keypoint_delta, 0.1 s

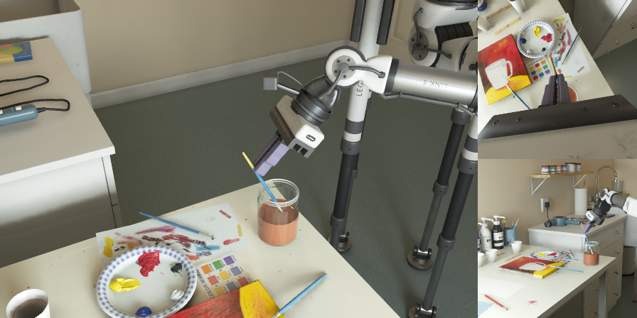R 37 504 706, -60 79 -14, -22 0 97, 4. Camera 675, 0 57 82, 100 0 0

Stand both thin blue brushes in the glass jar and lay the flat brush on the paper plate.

R506521502499500504501500496
